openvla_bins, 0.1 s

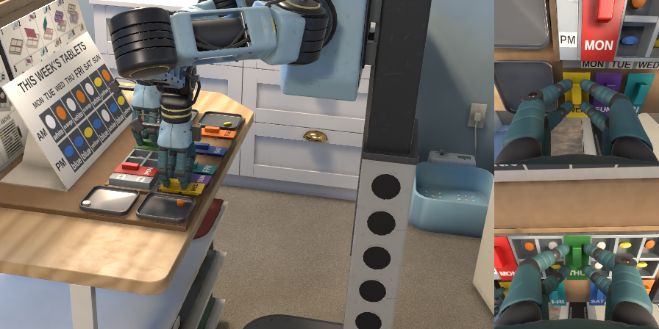R -216 -60 1623, -3 90 43, 21 -42 89, 19, tips 19 -18 130, 19 18 130, -19 17 130, -19 -17 130. L -143 29 1480, -3 90 43, 19 -42 89, 8, tips 19 12 130, 19 -13 131, -19 -11 131, -19 12 130. Base. Camera 1492, 3 -90 -43

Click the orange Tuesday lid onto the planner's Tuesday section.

131 120 128 128 128 128 48 128 128 128 128 129 129 128 128 128 128 128 128 126 116 127 128 128 128 0 128 129 129 128 126 129 128 126 129 128 130 129 128 128 128
